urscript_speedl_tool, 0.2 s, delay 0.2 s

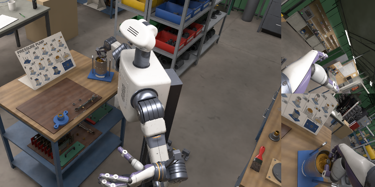R -174 1162 1789, 7 100 6, -66 0 75, 13, tips 18 27 107, 18 67 108, 7 44 74, -10 40 66, -21 39 60. L -11 731 529, -90 -16 40, 41 -3 91, 96, tips 15 12 123, 21 -106 124, 4 -106 125, -13 -107 122, -28 -104 102. Base. Camera 1324, 7 63 77, 99 -11 0

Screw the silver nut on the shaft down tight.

speedl(in_tool([0.002, 0.007, 0.001, -0.04, -0.02, 0.01]), a=5) # right
rq_move(239) # right
set_thumb([0.000, 0.000, 0.000]) # right
set_index([0.000, 0.000, 0.000]) # right
set_middle([0.000, 0.000, 0.000]) # right
set_ring([0.000, 0.000, 0.000]) # right
set_little([0.000, 0.000, 0.000]) # right
speedl(in_tool([0.000, 0.000, 0.000, 0.00, 0.00, 0.00]), a=5) # left
rq_move(0) # left
set_thumb([0.000, 0.000, 0.000]) # left
set_index([0.000, 0.000, 0.000]) # left
set_middle([0.000, 0.000, 0.000]) # left
set_ring([0.000, 0.000, 0.000]) # left
set_little([0.000, 0.000, 0.000]) # left
set_base([0.000, 0.000, 0.00])
